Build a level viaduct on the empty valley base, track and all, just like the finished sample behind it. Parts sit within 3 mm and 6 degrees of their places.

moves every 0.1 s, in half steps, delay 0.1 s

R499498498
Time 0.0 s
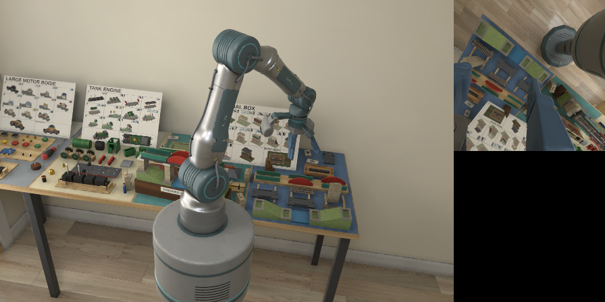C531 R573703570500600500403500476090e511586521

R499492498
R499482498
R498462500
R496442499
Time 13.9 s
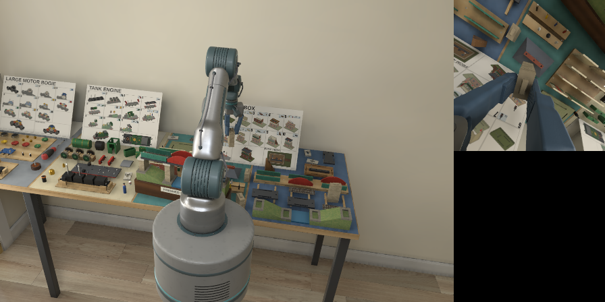C531 R517729658499600500401499486023e501614578

R612510478500506498500
R611508479500506498500
R611508478500506498500
R611510476500506498500
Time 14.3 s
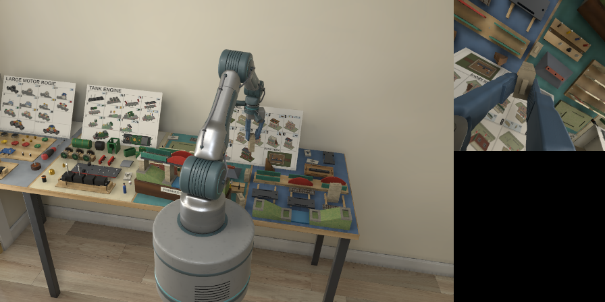C531 R541731654500600500400500490023e513617577

R609512469500506498500
R607512464500506498500
R601514452500506498500
R597514443500506498500
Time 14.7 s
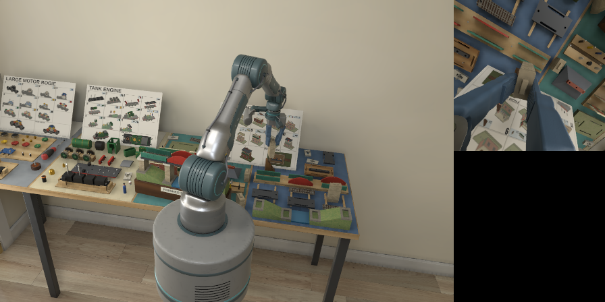C531 R564735647500600500400500494023e525620575

R589514430500508498500
R582516420500508498500
R571516411500508498500
R562516404498508498500
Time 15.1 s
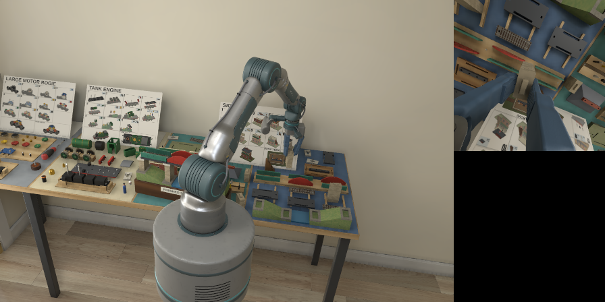C531 R583739632500600501400500500023e535620570

R551514397498508498500
R541516395500508500500
R536516390500508500500
R532516388498508498500
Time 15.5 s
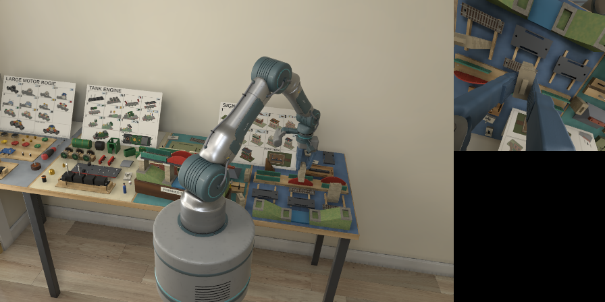C531 R594743611500600501400500506023e542617560

R528516388498508498500
R527514389500508500500
R526514393500508500500
R525514401498506500500
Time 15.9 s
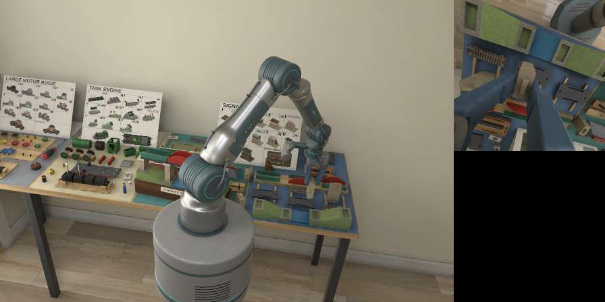C531 R600747587500600501401500511023e547613550

R518516421498504498500
R513520446498504498500
R504518473
R500512490
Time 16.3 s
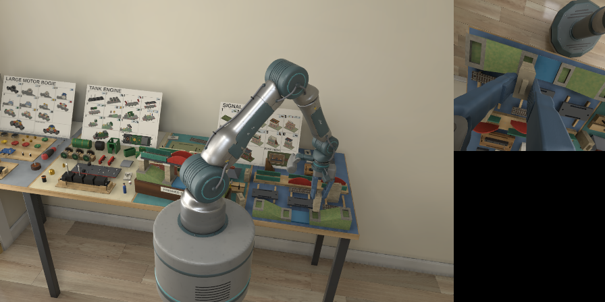C531 R604752573501600500401501515023e552613542

R500504498500500500500
R498500498
hold
hold
hold
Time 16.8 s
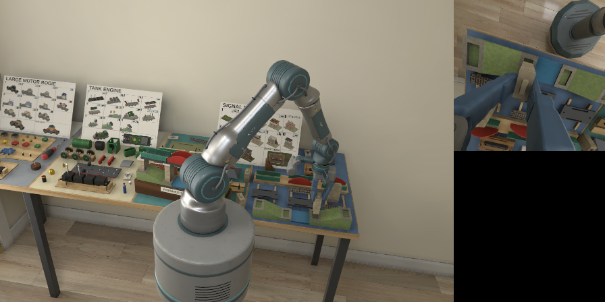C531 R604753573501600500401501515023e553614543

hold
hold
R495496497
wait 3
R498502498
R498504498
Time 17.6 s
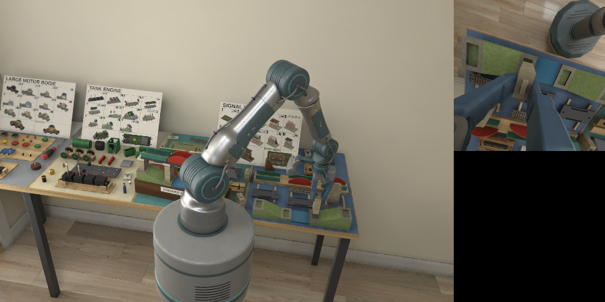C531 R604753572501600500401501515023e553614542

hold
R500500498
hold
hold
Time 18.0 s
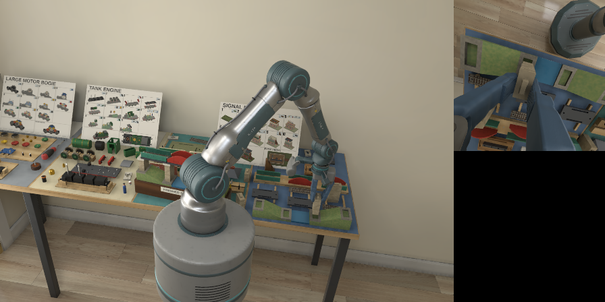C531 R604754573501600500401501515023e553614543

hold
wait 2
R499502492
R500508488
R500508490500498502500
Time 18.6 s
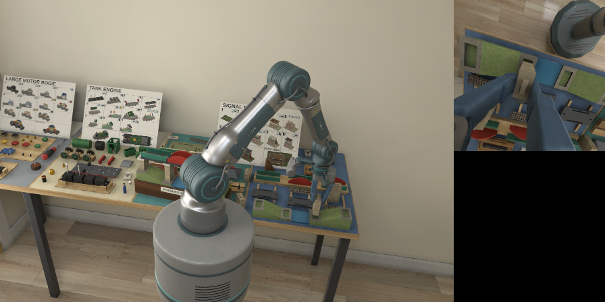C531 R604755572501600500401501515023e553615543

R499502494
R499498496
hold
hold
hold
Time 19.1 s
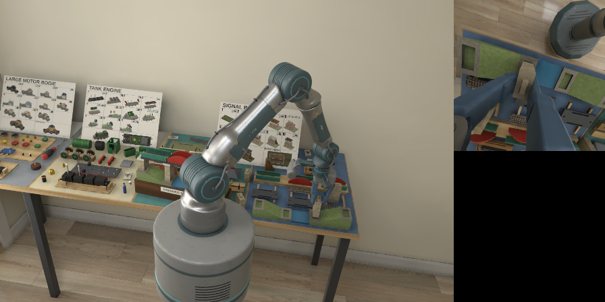C531 R604757571500600500401500514023e555616543

hold
R499500496
R499504496
R500506498500502500500
R500508498
R498508498
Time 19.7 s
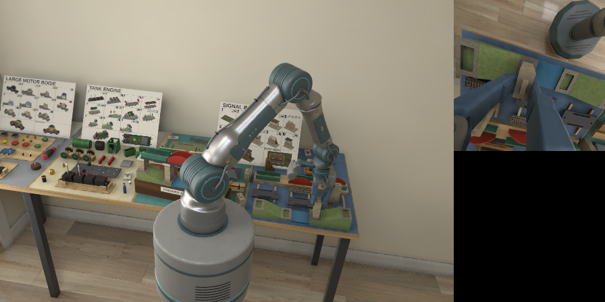C531 R604758571500600500401500515023e555616543

R500506498
R500502498
R500500498
hold
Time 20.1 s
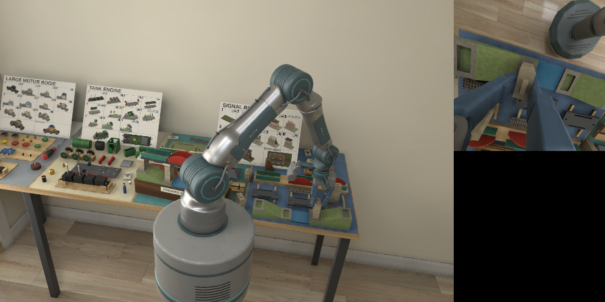C531 R604759571499600500401499515023e556617543

hold
R500496498
hold
hold
hold
R498498498500500500510
R498498498500500500509
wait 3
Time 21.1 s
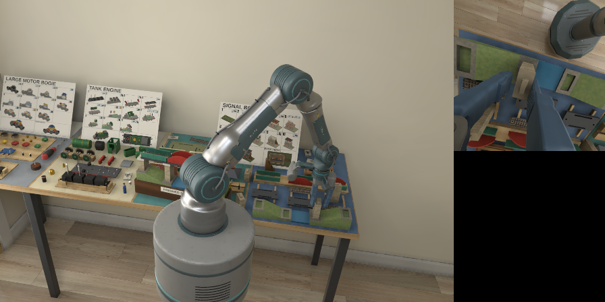C531 R604759571499600500401499515032e556617543

hold
R495490497
R493478497
R496458499
R494444501
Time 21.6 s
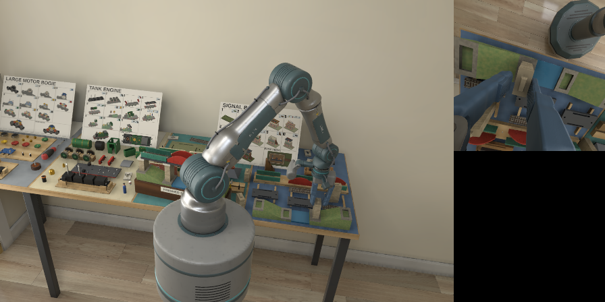C531 R604757571500600500401500515032e555616543

R485448510
R471464523
R450478543
R435482559
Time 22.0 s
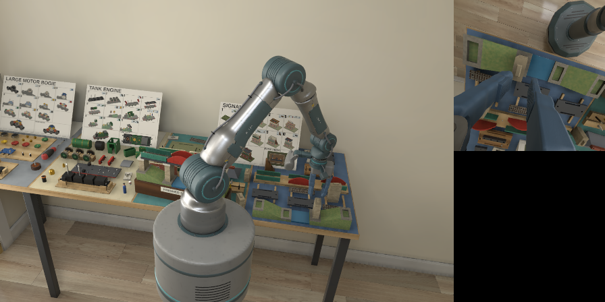C531 R600748575500600500401500515032e549610542

R420482570
R416480572502500500503
R415482574
R415482574
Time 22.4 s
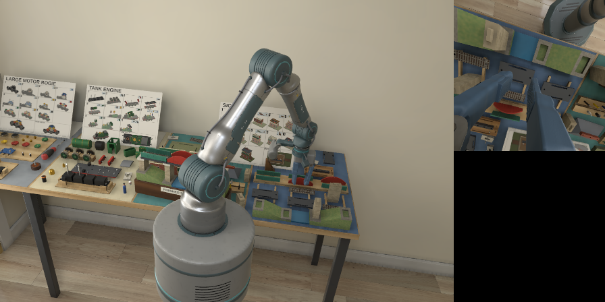C531 R583744590500600500401500515035e539607548

R415482576
R413482577
R413482579500498502500
R415482578
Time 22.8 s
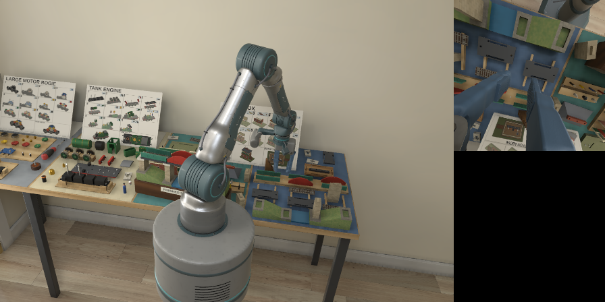C531 R565741607500600500401501515035e529605555

R415482576
R414482576
R414492576
R418510573
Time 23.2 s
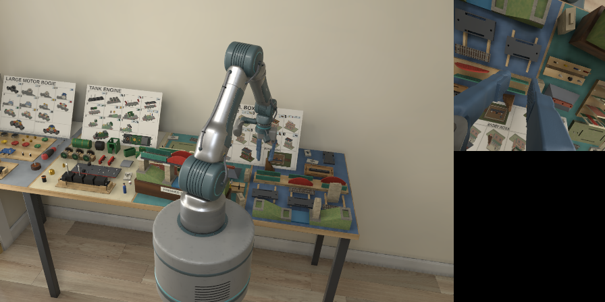C531 R547738624500600499401500514035e519606562

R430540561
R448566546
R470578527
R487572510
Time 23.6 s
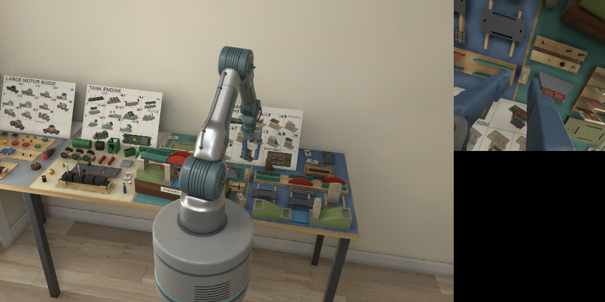C531 R534748636500600499401500514035e513613573

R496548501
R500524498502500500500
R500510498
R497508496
